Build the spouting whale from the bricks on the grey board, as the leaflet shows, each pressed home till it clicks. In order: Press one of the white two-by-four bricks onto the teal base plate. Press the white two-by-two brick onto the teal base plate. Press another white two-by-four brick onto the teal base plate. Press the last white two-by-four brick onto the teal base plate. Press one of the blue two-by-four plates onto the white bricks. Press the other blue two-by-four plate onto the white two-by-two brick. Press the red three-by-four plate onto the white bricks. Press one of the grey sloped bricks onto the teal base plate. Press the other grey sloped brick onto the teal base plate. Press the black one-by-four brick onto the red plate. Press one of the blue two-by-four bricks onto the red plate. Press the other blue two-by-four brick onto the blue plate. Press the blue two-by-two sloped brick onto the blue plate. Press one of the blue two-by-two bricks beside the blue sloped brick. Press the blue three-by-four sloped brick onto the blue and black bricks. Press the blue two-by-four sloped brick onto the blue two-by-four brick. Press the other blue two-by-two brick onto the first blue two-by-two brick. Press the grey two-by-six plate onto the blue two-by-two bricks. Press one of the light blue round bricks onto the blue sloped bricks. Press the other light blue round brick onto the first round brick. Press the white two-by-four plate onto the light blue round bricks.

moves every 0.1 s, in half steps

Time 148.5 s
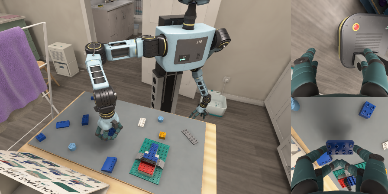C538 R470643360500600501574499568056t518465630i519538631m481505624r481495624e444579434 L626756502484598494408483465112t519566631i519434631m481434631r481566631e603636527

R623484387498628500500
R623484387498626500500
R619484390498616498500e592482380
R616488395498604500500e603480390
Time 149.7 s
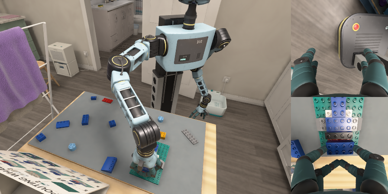C538 R505650326500600500594500465056t518465630i519538631m481505624r481495624e477578395 L626756502484598494408483465112t519566631i519434631m481434631r481566631e603636527

hold
R500500502
hold
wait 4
R499498504
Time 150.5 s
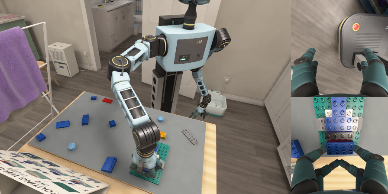C538 R505650326500600500594500465056t518465630i519538631m481505624r481495624e477578395 L626756502484598494408483465112t519566631i519434631m481434631r481566631e603636526

hold
hold
hold
hold
R501498506
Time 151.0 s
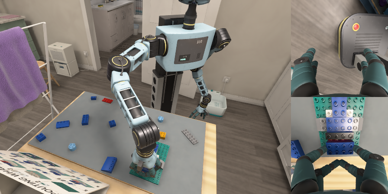C538 R505650326500600500594500465056t518465630i519538631m481505624r481495624e477578395 L626756502484598494408483465112t519566631i519434631m481434631r481566631e603636526

R502498508
R502498510
R502500508
hold
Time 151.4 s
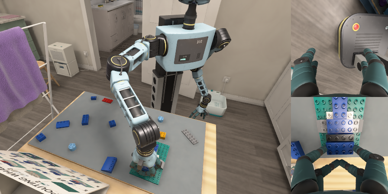C538 R505651327500600500594500465056t518465630i519538631m481505624r481495624e476578396 L626756502484598494408483465112t519566631i519434631m481434631r481566631e603636526

R503504503
R503504503
R502506502
R500510502
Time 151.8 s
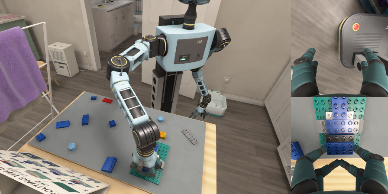C538 R505651327500600500594500465056t518465630i519538631m481505624r481495624e476578396 L626756502484598494408483465112t519566631i519434631m481434631r481566631e603636526

R500516502
R500522502
R500526502
R500528502
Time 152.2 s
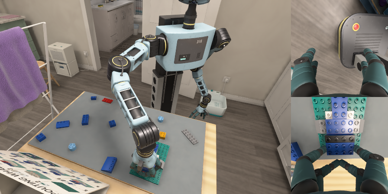C538 R505652327501600500594499465056t518465630i519538631m481505624r481495624e476579395 L626756503484598494408482465112t519566631i519434631m481434631r481566631e603636526

R500524502
R500524502
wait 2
R500512502t500519497i500471494m500492496r500508496
R500502502t500501500i500501500m500499500r500499500
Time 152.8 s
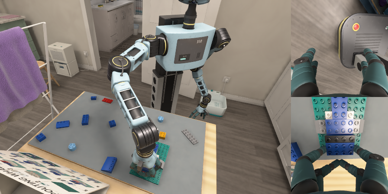C538 R505653327501600500594499465056t518465630i519538631m481505624r481495624e477579395 L626756503484598494408482465112t519566631i519434631m481434631r481566631e603636526

R500500502498500502500t500498500i500502500m500502500r500498500
Rt500496500i500504500m500504500r500497500
Rt500490500i500509500m500518504r500483504
Rt501488500i500511500m500529506r500472506
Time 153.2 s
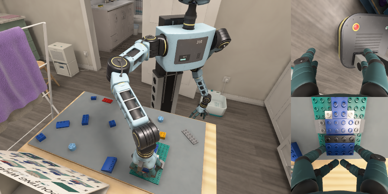C538 R505653327500600500594500465067t518460630i519543631m481511625r481489625e476579396 L626756502484598494408483465112t519566631i519434631m481434631r481566631e603636527

Rt501494500i500505500m500528505r500472505
R500494502t501502501i500498500m500520503r500480503
R500478502t500505501i500494500m500511501r500489501
R497458507t500503501m500507501r500493501
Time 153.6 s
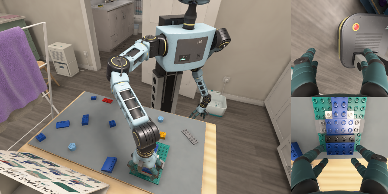C538 R505652327500600500594500465074t519456631i519546631m481539631r481461631e476579396 L626756502484598494408483465112t519566631i519434631m481434631r481566631e603636527

R477438526500490500500t500501500
R450434552500476500500
R419450581500454500500
R397476602502434500500
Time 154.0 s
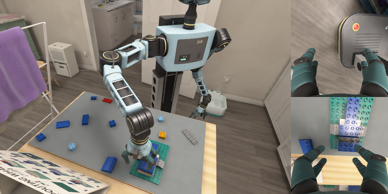C538 R498642334500600499597500477070t519457631i519543631m481542631r481457631e465575403 L626756502484598494408483465112t519566631i519434631m481434631r481566631e603636526

R384494613502416500500
R380502618502404502500
R381504620502396502500
R381504622502390502500e438520636
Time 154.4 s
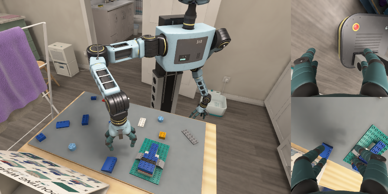C538 R478642353501600499596500530070t519457631i519543631m481543631r481457631e448577424 L626756502484598494408483465112t519566631i519434631m481434631r481566631e603636526

R381504620502386502500e451524642
R381504620502384502500e465524641
R381506620502386502500e479520640
R381506620502390502500e492516633
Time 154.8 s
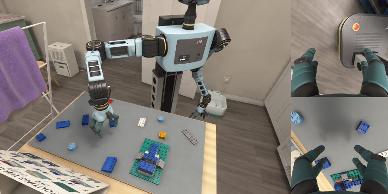C538 R457642374501600499556501583070t519457631i519543631m481543631r481457631e441581449 L626756503484598494408483465112t519566631i519434631m481434631r481566631e603636527

R382504618502398502500e503510624
R387504613502408502500e510504612
R397508602502424502500e515500595
R411514589502440502500e516502574
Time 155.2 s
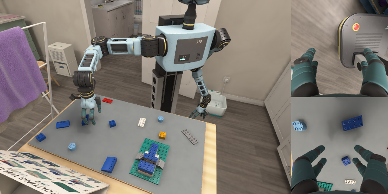C538 R438643393501600499503501600070t519457631i519543631m481543631r481457631e442582469 L626756503484598494408483465112t519566631i519434631m481434631r481566631e603636527

R431524570502458502500
R450532552502474502500
R470532531500486502500
R487528515
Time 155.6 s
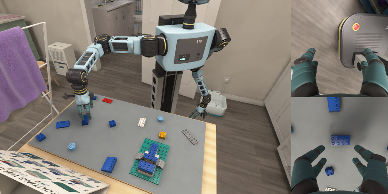C538 R428648403501600500483500598070t519457631i519543631m481543631r481457631e444583476 L626756503484598494408483465112t519566631i519434631m481434631r481566631e603636526

R497518505
hold
hold
hold
hold
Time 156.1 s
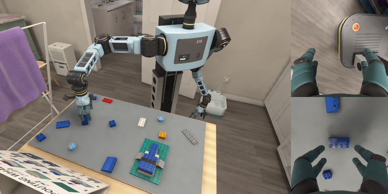C538 R427650404500600500482500598070t519457631i519543631m481543631r481457631e444583477 L626756503484598494408483465112t519566631i519434631m481434631r481566631e603636526

hold
R503500497
hold
R503500497
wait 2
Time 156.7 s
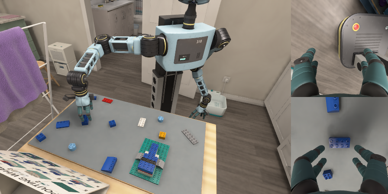C538 R427651403500600500482500598070t519457631i519543631m481543631r481457631e444583476 L626756503484598494408483465112t519566631i519434631m481434631r481566631e603636526

R502516500
R500532498
R500540498
R502538498e498510490
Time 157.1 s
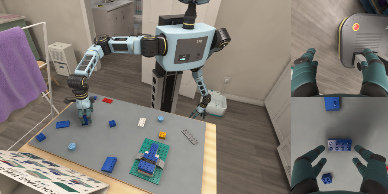C538 R427656403500600500482500598070t519457631i519543631m481543631r481457631e444583475 L626756503484598494408483465112t519566631i519434631m481434631r481566631e603636526

R502530500e498510492
R502522500t500506500i500494500m500495500r500505500e499508494
R502514502t500512500i500488500m500488500r500511500e499504496
Rt500512500i500488500r500511500e500502498
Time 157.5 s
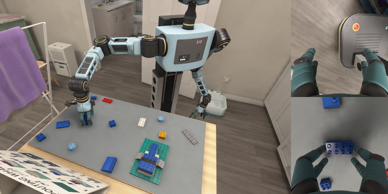C538 R427660403500600500482500598060t519463631i519539631m481536631r481464631e444584474 L626756503484598494408483465112t519566631i519434631m481434631r481566631e603636527

R502502500t500499500i500501500m500488500r500512500
Rt500506499i500491499m500493499r500507499
Rt500519496i500471494m500477493r500523493
Rt500530491i500455484m500464484r500536484
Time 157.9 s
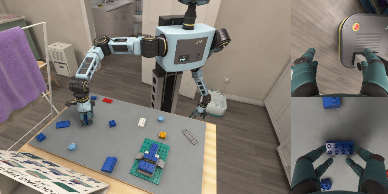C538 R427660403500600500482500598058t519464631i519538631m481518628r481481628e444584474 L626756503484598494408483465112t519566631i519434631m481434631r481566631e603636527

Rt500533490i500451481m500465482r500535482
Rt500536488i500448477m500476486r500524486
Rm500484491r500516491
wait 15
R502496502
R502492502
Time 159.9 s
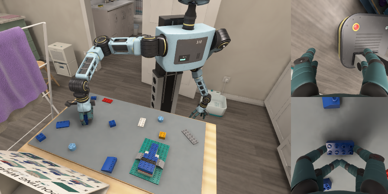C538 R427660403500600500482500598057t519465630i519538631m481505624r481494624e444584474 L626756503484598494408483465112t519566631i519434631m481434631r481566631e603636527

R506476499500498500500
R514462491500496500500
R545452472500490500500e497496486
R579450450500482500500e492494471
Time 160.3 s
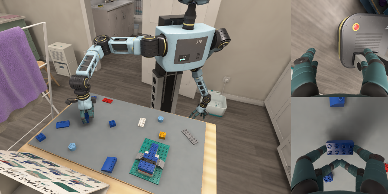C538 R431654400500600500478500598057t519465630i519538631m481505624r481494624e444583475 L626756503484598494408483465112t519566631i519434631m481434631r481566631e603636527

R609458429500470500500e487494448
R626468421502462500500e485498423
R633476416502456500500e487498411
R637478415500452500500e492492395
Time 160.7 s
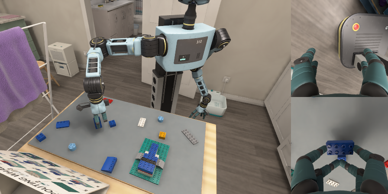C538 R449648389500600501460499592056t519465630i519538631m481505624r481494624e441583463 L626756503484598494408483465112t519566631i519434631m481434631r481566631e603636527

R637478415500448500500e498492388
R637478417500444498500
R637478417500444498500
R635478415500444498500
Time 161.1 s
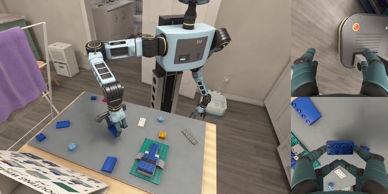C538 R475645372499600501430499572056t519465630i519538631m481505624r481494624e442580442 L626756503484598494408483465112t519566631i519434631m481434631r481566631e603636526

R637478415500446498500
R635478415500448498500
R634480420498454498500
R627484423498460498500
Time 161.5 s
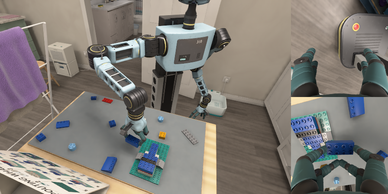C538 R498641358499600501412499548056t519465630i519538631m481505624r481494624e451576419 L626756502484598494408483465112t519566631i519434631m481434631r481566631e603636526

R614496432498468498500
R594512443498476498500
R563532462498484498500
R533546481
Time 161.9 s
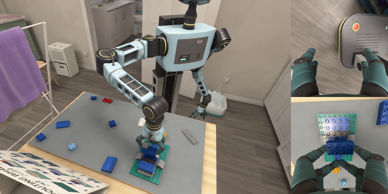C538 R513644348499600501406499535056t519465630i519538631m481505624r481494624e463575405 L626756502484598494408483465112t519566631i519434631m481434631r481566631e603636526

R511544494
R502532500e503502495
R500518502
hold
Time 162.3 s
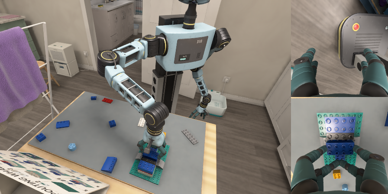C538 R514650348500600501406499535056t519465630i519538631m481505624r481494624e465576403 L626756502484598494408483465112t519566631i519434631m481434631r481566631e603636526

R500502502
R500500502
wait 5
R499498504
hold
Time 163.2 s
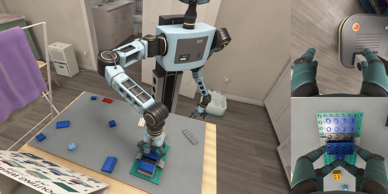C538 R514650348500600500406500535056t519465630i519538631m481505624r481494624e465576403 L626756502484598494408483465112t519566631i519434631m481434631r481566631e603636526

hold
hold
R502498500
R502500498500502500500
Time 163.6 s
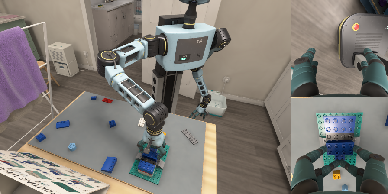C538 R514650348500600500406500535056t519465630i519538631m481505624r481494624e465576403 L626756502484598494408483465112t519566631i519434631m481434631r481566631e603636526

R502502498
R500502498
R500502498
R500504500
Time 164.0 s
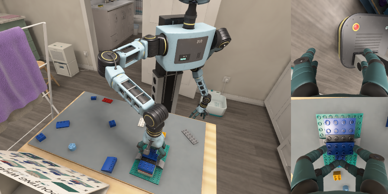C538 R514651347500600501407500536056t519465630i519538631m481505624r481494624e465576403 L626756502484598494408483465112t519566631i519434631m481434631r481566631e603636526

R500506502
R501508504
R501510504
R501516504
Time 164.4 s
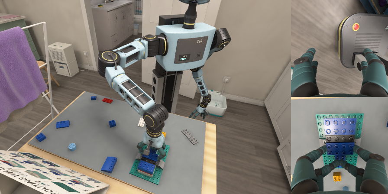C538 R514651347500600500406500535056t519466630i519538631m481505624r481494624e466577403 L626756503484598494408483465112t519566631i519434631m481434631r481566631e603636526

R500522502
R500526502
R498528502
R498526502
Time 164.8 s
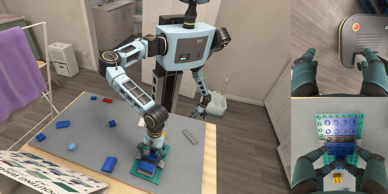C538 R514653347499600499406500535056t519466630i519539631m481505624r481494624e466577402 L626756503484598494408482465112t519566631i519434631m481434631r481566631e603636526

hold
hold
hold
R498512502t500518497i500470494m500492496r500509496
R498502502t500499500i500499500m500501500r500501500
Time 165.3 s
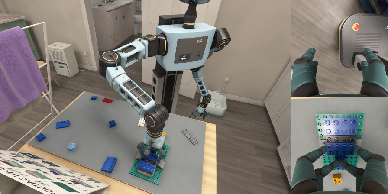C538 R514653347499600498406500535057t519466630i519539631m481505624r481494624e466577402 L627756503484598494408482465112t519566631i519434631m481434631r481566631e603636526

R498500502t500498500i500502500m500502500r500498500
Rt500496500i500504500m500503500r500496500
Rt500491500i500509500m500517503r500482503
Rt500488501i500511500m500529506r500471506
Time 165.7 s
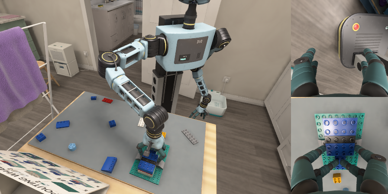C538 R514653347500600500406500535067t519461630i519544631m481511625r481488625e466577402 L626756502484598494408483465112t519566631i519434631m481434631r481566631e603636526

Rt500493501i500505501m500528506r500473506
R501494504t500501500i500498500m500520503r500480503
R500478502t500504500i500493500m500511501r500489501
R500458502m500506500
